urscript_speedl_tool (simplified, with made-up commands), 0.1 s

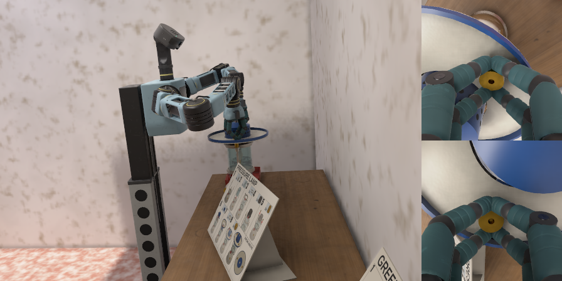R 75 327 1547, 3 98 18, 96 -8 27, 0, tips 19 -4 130, 19 4 130, -19 6 131, -19 -6 131. L 102 327 1743, -3 98 -18, 79 13 60, 0, tips 19 6 131, 19 -6 131, -19 -6 131, -19 7 131. Base. Camera 1414, -2 21 98, 100 9 0

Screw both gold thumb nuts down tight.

right: speedl(in_tool([0.000, 0.000, 0.000, 0.06, 0.03, 2.10]), a=5)
right: rq_move(255)
right: set_thumb([0.000, 0.000, 0.000])
right: set_index([0.000, 0.000, 0.000])
right: set_middle([0.000, -0.013, -0.006])
right: set_ring([0.000, 0.000, 0.000])
left: speedl(in_tool([0.006, -0.008, 0.000, -0.02, -0.01, 2.18]), a=5)
left: rq_move(255)
left: set_thumb([0.000, 0.000, 0.000])
left: set_index([0.000, 0.000, 0.000])
left: set_middle([0.000, 0.000, 0.000])
left: set_ring([0.000, 0.000, 0.000])
set_base([0.000, 0.000, 0.00])
